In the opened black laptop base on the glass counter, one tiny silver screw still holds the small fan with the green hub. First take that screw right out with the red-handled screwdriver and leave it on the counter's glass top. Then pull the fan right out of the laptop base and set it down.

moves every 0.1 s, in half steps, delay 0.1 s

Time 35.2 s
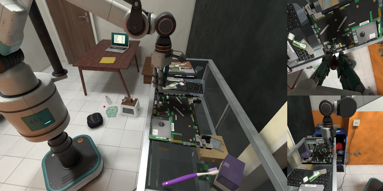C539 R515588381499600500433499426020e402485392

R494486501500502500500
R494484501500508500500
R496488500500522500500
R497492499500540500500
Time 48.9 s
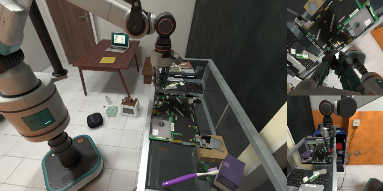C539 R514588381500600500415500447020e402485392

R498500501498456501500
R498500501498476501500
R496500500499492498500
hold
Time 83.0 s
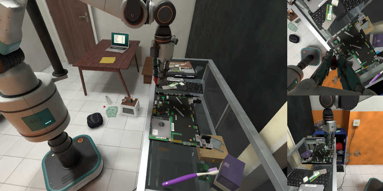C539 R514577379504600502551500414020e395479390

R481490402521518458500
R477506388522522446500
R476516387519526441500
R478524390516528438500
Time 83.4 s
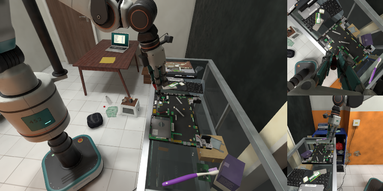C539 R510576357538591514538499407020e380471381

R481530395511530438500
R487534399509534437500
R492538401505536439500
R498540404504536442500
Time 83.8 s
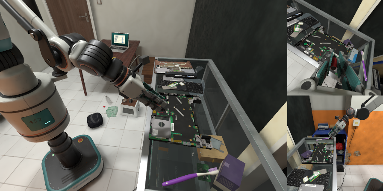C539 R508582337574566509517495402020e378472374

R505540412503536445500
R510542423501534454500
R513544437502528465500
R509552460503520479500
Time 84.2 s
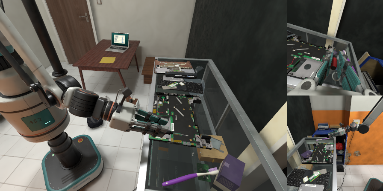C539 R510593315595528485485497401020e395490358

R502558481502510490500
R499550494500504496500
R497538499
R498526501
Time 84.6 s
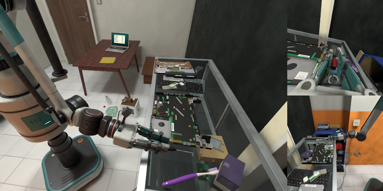C539 R511604311596520478478500402020e402500354

R498518501
R498508501
R497500499500500500513
hold
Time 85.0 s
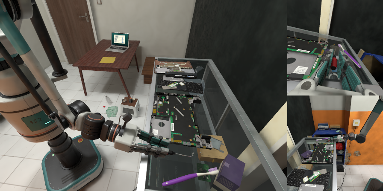C539 R511609311596520478478500402020e405504353

hold
hold
R496496502
hold
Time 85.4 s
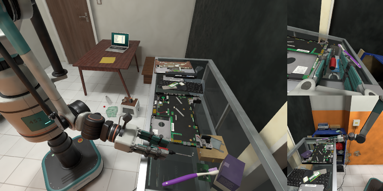C539 R511609311595520478478499402033e405504353

hold
hold
hold
hold
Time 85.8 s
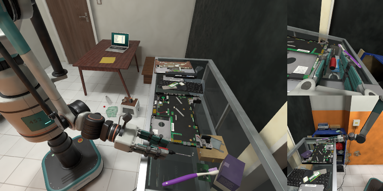C539 R511609311595520478478499402033e405504353

R497480499
R502462499501498502500
R516452496505496513500
R536454491507492528500
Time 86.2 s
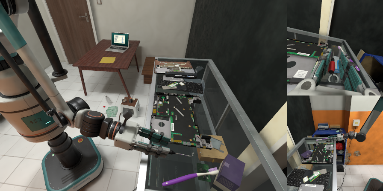C539 R512604311595523480479500402033e403500354

R559470488511492544500
R574484483514496558500
R572494483511502557500
R561502487506508546500
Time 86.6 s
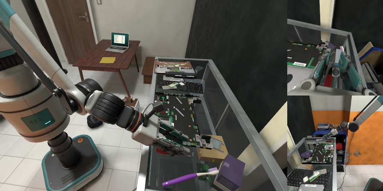C539 R528599307578561487483502402033e398491361

R543512492501508529500
R522518495
R508512498
hold
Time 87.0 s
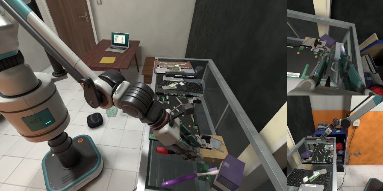C539 R535603305569571485479500402033e402495361

hold
R496498502500500500500
hold
hold
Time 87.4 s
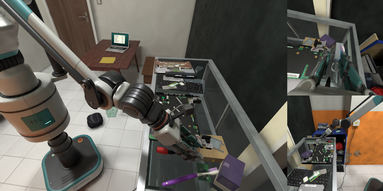C539 R535603305569571485479500402033e403496361

R498496501
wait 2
R504506500500500500482
R512516501
R510520502
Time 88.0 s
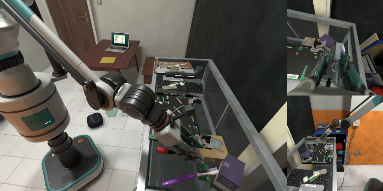C539 R536605306569571485479500402032e404498361

R501516502499500498500
R496506502
R496498502500500500492
hold
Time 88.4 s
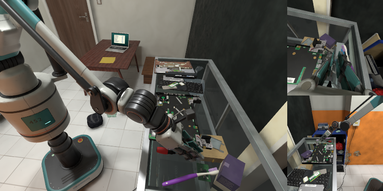C539 R537608306569571485479500402012e406499360

hold
R497496499
hold
R502496499
R506496499
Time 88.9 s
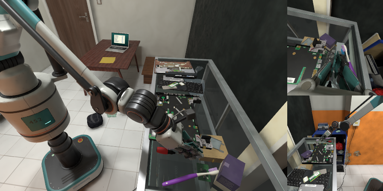C539 R537608306569571485479500402004e406500360

R508496498
R510494497
R508494498
R504494498
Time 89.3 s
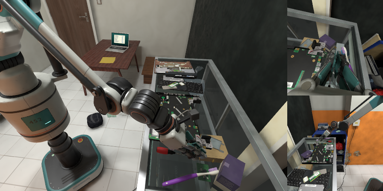C539 R540608305569571485479500402004e407501360

R502494499
hold
hold
hold
R493496490
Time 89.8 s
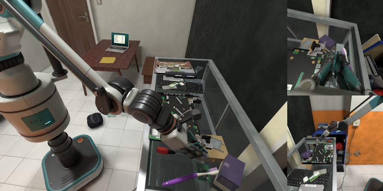C539 R541607305569571485479500402004e407502360

R490498480
R488498477
R489498479
R491502487
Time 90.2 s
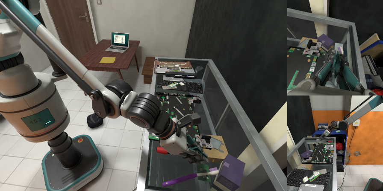C539 R539608300569571485479500402004e406502358

R493504495
R495502498
R496498500500500500507
hold
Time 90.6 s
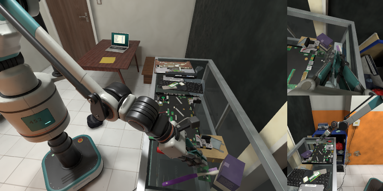C539 R538609300569571485479500402004e407503357

hold
hold
hold
hold
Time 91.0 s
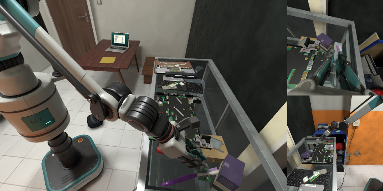C539 R538609300569571485479500402013e407503357

hold
hold
hold
hold
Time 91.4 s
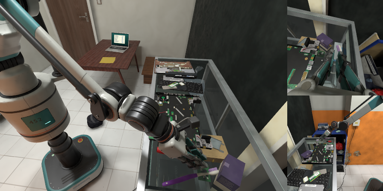C539 R538609300569571485479500402013e407503357

R497482499
R498464501
R496446506500498500500
R495436516501494502540
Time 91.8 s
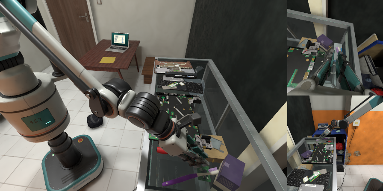C539 R538604300569571485479500402013e405501358

R490446543500480509540
R488466573500466513540
R486482597503454514538
R482490610503446514500
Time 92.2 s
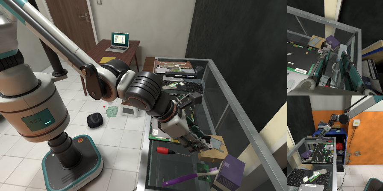C539 R537595312565576498498500400050e401494361

R478492616504440512500
R478492619507438510500
R477494617507436505500
R474494616509434500500
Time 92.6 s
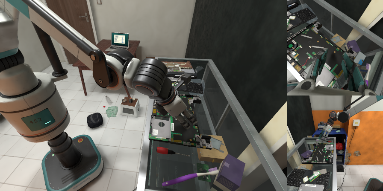C539 R533594337552581528542504409055e401492365

R473492615512434496500
R472492613512434494500
R473494610513434491500
R473494606516434487500
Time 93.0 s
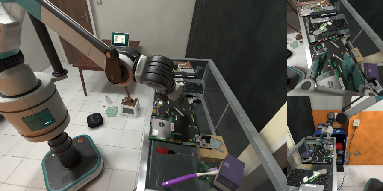C539 R527592365532575558584507446055e406495369

R473498597518438486500
R477504583516446487500
R483522560512462489500
R487538536508478494500
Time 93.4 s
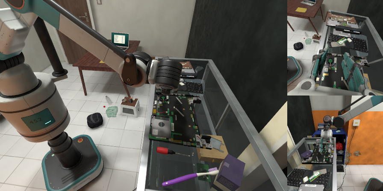C539 R523593382514567573598502480055e411500371

R492540515504490495500
R496530505502496499500
R496516500
R497502499500500500500
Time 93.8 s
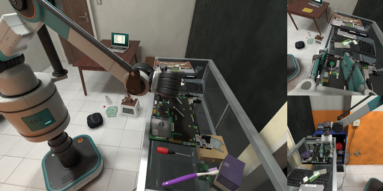C539 R522601385510564576599500487055e415506371

hold
hold
R498498501
hold
hold
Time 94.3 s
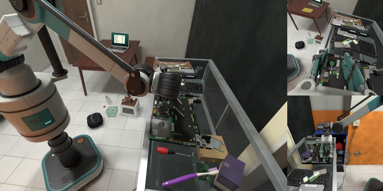C539 R522602385510564576599500487055e415507370

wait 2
R497506499
R497518499
R498520501
R498514501
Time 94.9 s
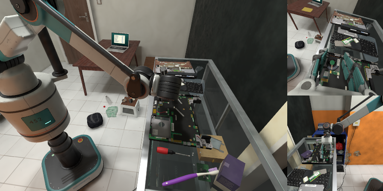C539 R522605385510564576599500487055e416508370

R496506502
R496500500499500498488
hold
hold
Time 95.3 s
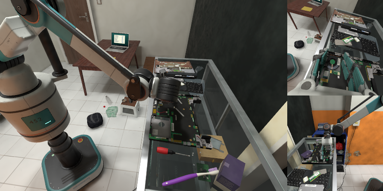C539 R522606385511564576599499487048e417509370

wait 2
R498498501
R498494501
R498490501
R498482501
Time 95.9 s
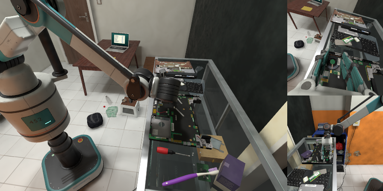C539 R522606385510564576599500487046e416509370

R496478502
R496476500
R496476500
R497478499
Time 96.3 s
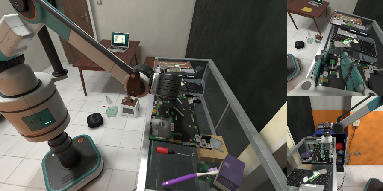C539 R522602385510564576599500487046e415507370

R498484501
R498490501
hold
hold
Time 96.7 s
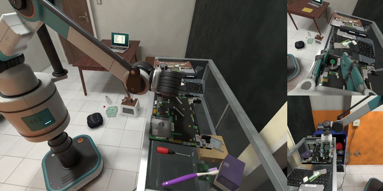C539 R522600385510564576599500487046e415506371

hold
R509488491
R524480481500502500500
R546482467498512501500
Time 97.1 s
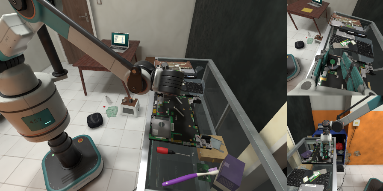C539 R524598384510564576599500487046e415507370

R564488458498524501500
R577492448497532499500
R585496441499538498500
R588498439499542498500
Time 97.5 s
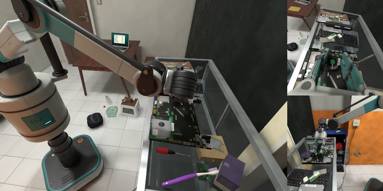C539 R540597373523566572595501469046e418513367

R588498439499542498500
R585496441501540497500
R579498444503538496500
R562508455502530495500
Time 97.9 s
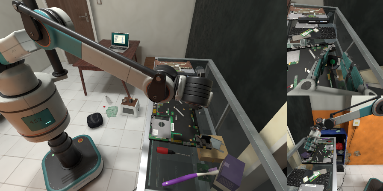C539 R559597360543566562582501443046e422524364

R541520470500520496500
R519530484501512497500
R504534495
R497528499
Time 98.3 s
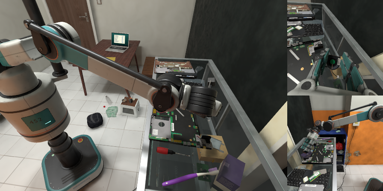C539 R568604354552564557574500432046e425535362

R496518500
R496506500
R496500500498500501514
hold
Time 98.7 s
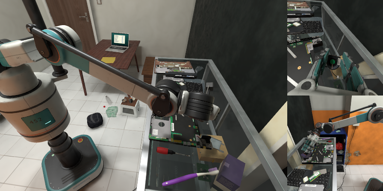C539 R568607354552564556574500432046e425536362

hold
hold
hold
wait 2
R498482501
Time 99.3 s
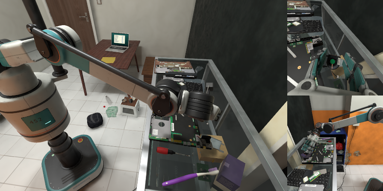C539 R568607354552565556574500432060e425537362

R496468502
R492454502
R486444503
R471436506
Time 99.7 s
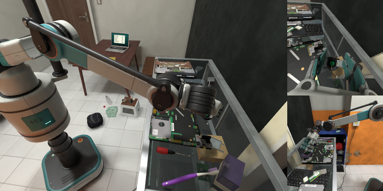C539 R567599355552565556574500432060e423530362

R459432507
R455436509
R460444509
R470460506
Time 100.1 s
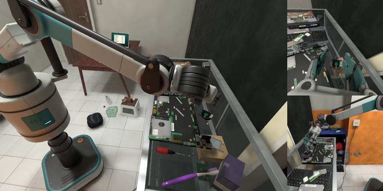C539 R558586356552565556573500432060e416513364

R479472504
R487484502
hold
hold
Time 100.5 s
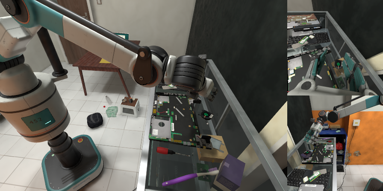C539 R555582357552565556574500432060e414509365

hold
hold
hold
hold
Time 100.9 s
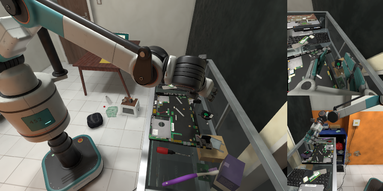C539 R555582357552565556574500432060e414509365

hold
hold
hold
hold
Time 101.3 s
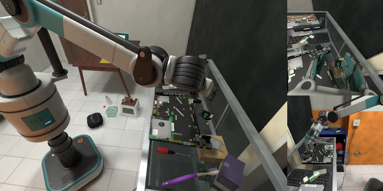C539 R555582357552565556574500432060e414509365

done
